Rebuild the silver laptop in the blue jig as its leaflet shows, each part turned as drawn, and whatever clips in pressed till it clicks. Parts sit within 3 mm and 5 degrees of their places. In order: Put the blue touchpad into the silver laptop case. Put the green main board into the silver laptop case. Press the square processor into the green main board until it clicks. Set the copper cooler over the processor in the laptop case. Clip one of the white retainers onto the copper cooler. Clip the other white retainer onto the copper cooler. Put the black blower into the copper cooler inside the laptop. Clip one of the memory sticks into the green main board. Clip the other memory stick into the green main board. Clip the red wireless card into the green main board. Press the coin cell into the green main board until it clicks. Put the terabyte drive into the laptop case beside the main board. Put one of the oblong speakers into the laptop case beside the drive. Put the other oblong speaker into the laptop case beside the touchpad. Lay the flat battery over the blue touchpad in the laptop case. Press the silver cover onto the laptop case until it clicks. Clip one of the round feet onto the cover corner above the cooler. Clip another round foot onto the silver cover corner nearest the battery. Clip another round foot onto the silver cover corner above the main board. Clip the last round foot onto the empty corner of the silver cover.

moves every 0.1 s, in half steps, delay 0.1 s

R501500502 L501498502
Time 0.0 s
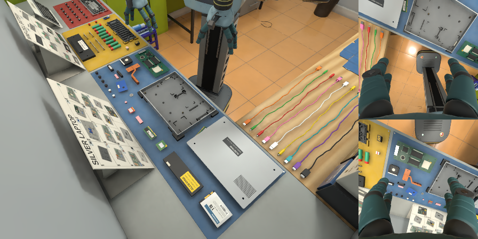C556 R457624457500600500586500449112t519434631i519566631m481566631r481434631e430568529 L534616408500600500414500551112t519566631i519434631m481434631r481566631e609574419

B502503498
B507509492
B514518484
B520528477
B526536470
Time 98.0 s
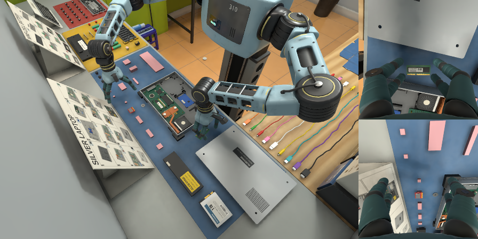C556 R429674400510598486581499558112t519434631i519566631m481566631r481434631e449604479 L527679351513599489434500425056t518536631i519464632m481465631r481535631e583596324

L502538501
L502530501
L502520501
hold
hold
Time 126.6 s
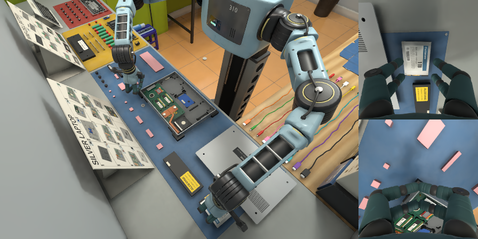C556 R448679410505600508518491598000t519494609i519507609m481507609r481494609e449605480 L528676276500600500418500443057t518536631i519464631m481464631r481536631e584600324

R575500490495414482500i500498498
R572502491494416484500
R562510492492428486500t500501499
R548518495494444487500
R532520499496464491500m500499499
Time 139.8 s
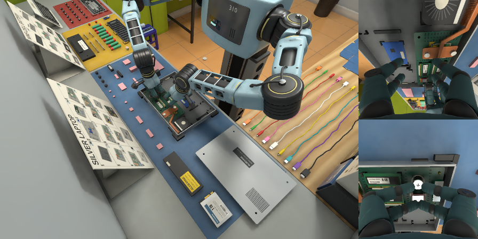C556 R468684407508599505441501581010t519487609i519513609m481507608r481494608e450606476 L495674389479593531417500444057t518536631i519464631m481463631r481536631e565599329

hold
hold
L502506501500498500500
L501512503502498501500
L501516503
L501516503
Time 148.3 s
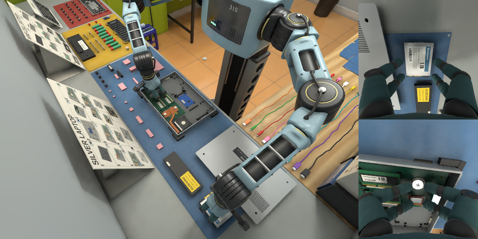C556 R468686408508599507430500572018t519483609i519517609m481517609r481483609e450607475 L529676276500600500418500443057t518537631i519464631m481463631r481536631e586600324

R501492503510500492500
R502490504517500485500
R502490504515500484500
R502492504510500488500
hold
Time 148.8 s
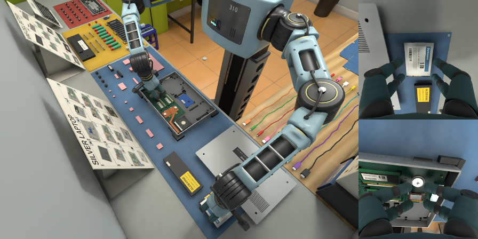C556 R468685408515598515430500572018t519483609i519517609m481517609r481483609e450607473 L529676276500600500418500443057t518537631i519464631m481463631r481536631e586600324

hold
hold
R501500503t500505500i500495500m500495500r500505500
R501502503
Rt500505500i500495500m500495500r500505500
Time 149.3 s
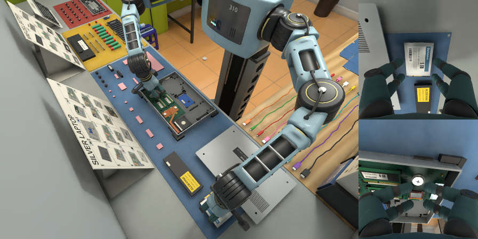C556 R469684408517597517430500572014t519485609i519515609m481515609r481485609e451607472 L529676276500600500418500443057t518537631i519464631m481463631r481536631e586600324

Rt500502499i500497498m500497498r500503498
R501502503t500506496i500490493m500490493r500510493
Rt500502499i500496498m500496498r500504498
R501508503t500505497i500492495m500491495r500508495
R501514503t500500501i500500501m500500501r500500501
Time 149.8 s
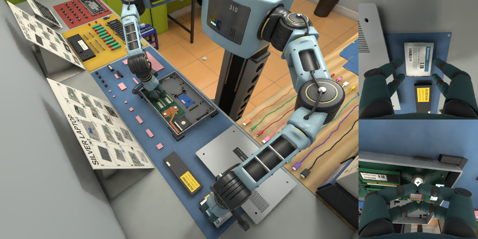C556 R469685408517597517430500572000t519491607i519507606m481507606r481493606e451607472 L529676276500600500418500443057t518537631i519464631m481463631r481536631e586600324

R501516503t500499502i500503503m500503503r500497503
R501516503i500504504
R502516504t500497504i500504504
R501518506i500504504
R501520506t500496505i500505505r500499501
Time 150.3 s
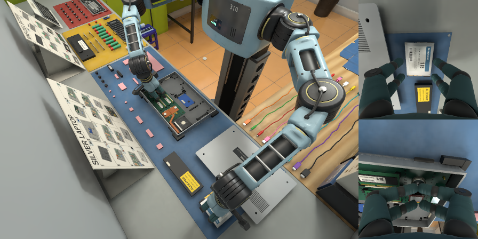C556 R469687408517597516430500572000t518493606i519507605m481509608r481491608e451608472 L529676277500600500418500443057t518537631i519464631m481463631r481536631e586600324

R501522506504500498500t500495506i500505506
Rt500494507i500506507
Ri500506508
Rt500493508i500507508
Rt500491509i500508509
Ri500508509
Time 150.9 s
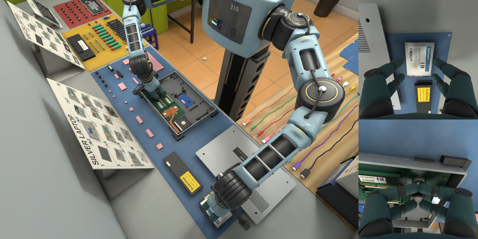C556 R469687408516598515430500572000t520494605i519508606m481510609r481490609e451608472 L530676277500600500418500443057t518537631i519464631m481463631r481536631e585600324

Rt499489510i500509510
Rt500489510
Rt501489510i500510511
R501526506t500488510i500511511
Rt500487511i500512512
R501528506i500513512
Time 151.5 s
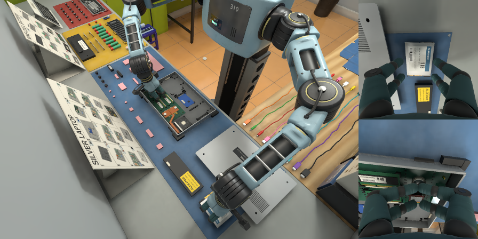C556 R469687408516598515431500572000t519493607i519507606m481510609r481490609e451608472 L530676277499600500418500443057t518537631i519464631m481463631r481536631e585600324

Rt500486511i500514512
Rt500485511i500515512
Rt500485512
R501528506506498494500t500484512i500516513
Rt500483512i500517513
Ri500518513
Rt500482512i500519513
R501524506i500520514
R501520506i500521514
R501520506t500481512
Ri500521513
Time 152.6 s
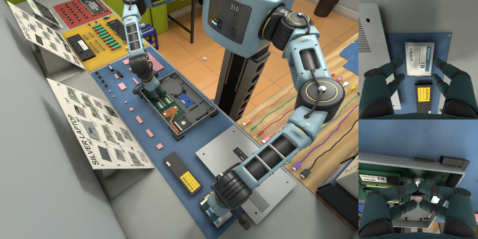C556 R469686408515598514430500572001t519491609i519508608m481510609r481490609e451608472 L530676277499600500418500443057t518537631i519464631m481463631r481536631e585600324

Ri500521512
Rt500495503
Rt500501500
Rt500495498i500528510m500507500r500493500
R499516509t500493497i500532509m500509500r500491500
